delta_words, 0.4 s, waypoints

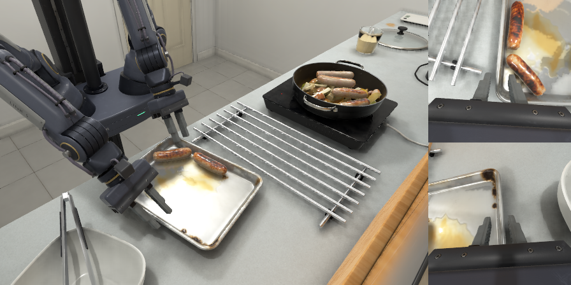R -110 530 377, 61 75 -25, -55 18 -81, 30. L -91 530 656, 33 85 -40, -55 -17 -82, 30. Camera 585, 1 65 76, 100 -1 0

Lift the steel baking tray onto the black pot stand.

R left 22 up 61 away 9 tipleft 1 L left 12 up 63 away 15 tipaway 0
